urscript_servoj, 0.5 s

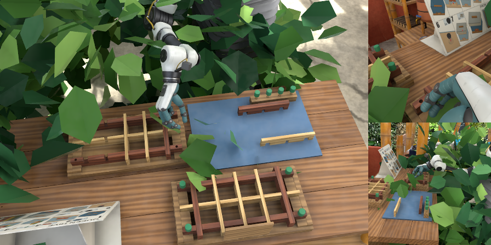R joints 10 37 103 10 -64 92, 546 -453 118, 59 28 -75, 39 -92 -3, 19, tips 15 30 125, 23 63 125, 6 64 125, -10 40 66, -22 39 59. Torso joints 349. Base. Camera 1208 -634 1172, -52 15 -84, 33 94 -4
servoj([0.1685, 0.6450, 1.8001, 0.1764, -1.1223, 1.6038])
rq_move(205)
set_thumb([0.015, 0.030, 0.125])
set_index([0.023, 0.063, 0.125])
set_middle([0.006, 0.064, 0.125])
set_ring([-0.010, 0.040, 0.066])
set_little([-0.022, 0.039, 0.059])
set_torso([0.349])
set_base([0.000, 0.000, 0.0000])

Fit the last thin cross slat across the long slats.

servoj([0.2977, 0.4604, 1.7678, 0.3996, -1.0581, 1.2001])
set_index([0.023, 0.064, 0.126])
set_middle([0.007, 0.064, 0.126])
set_little([-0.021, 0.039, 0.059])
